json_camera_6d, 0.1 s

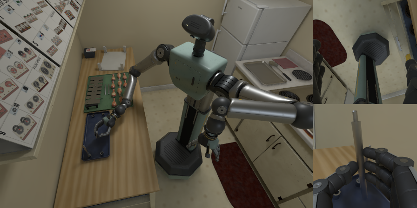R -393 198 1087, -52 65 -55, -81 -58 8, 7, tips 0 -19 144, 23 6 145, 0 6 146, -23 6 146. L 238 239 836, -1 68 74, -94 -25 22, 126, tips 0 76 145, 23 -74 147, 0 -74 147, -23 -74 147. Base. Camera 1106, 1 -68 -74
{"right": {"position": [-0.393, 0.198, 1.087], "rotation": [0.263, -0.487, -0.833, -0.811, -0.579, 0.082], "gripper": 0.007, "thumb": [0.000, -0.019, 0.144], "index": [0.023, 0.006, 0.145], "middle": [0.000, 0.006, 0.146], "ring": [-0.023, 0.006, 0.146]}, "left": {"position": [0.238, 0.239, 0.836], "rotation": [-0.328, 0.694, -0.641, -0.945, -0.247, 0.216], "gripper": 0.126, "thumb": [0.000, 0.076, 0.145], "index": [0.023, -0.074, 0.147], "middle": [0.000, -0.074, 0.147], "ring": [-0.023, -0.074, 0.147]}, "base": [0.000, 0.000, 0.000]}

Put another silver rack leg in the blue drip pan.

{"right": {"position": [-0.390, 0.215, 1.068], "rotation": [0.087, -0.628, -0.773, -0.792, -0.515, 0.329], "gripper": 0.000, "thumb": [0.000, -0.012, 0.141], "index": [0.023, 0.002, 0.144], "middle": [0.000, 0.003, 0.144], "ring": [-0.023, 0.002, 0.144]}, "left": {"position": [0.239, 0.239, 0.836], "rotation": [-0.328, 0.694, -0.641, -0.945, -0.248, 0.215], "gripper": 0.126, "thumb": [0.000, 0.076, 0.145], "index": [0.023, -0.074, 0.147], "middle": [0.000, -0.074, 0.147], "ring": [-0.023, -0.074, 0.147]}, "base": [0.000, 0.000, 0.000]}
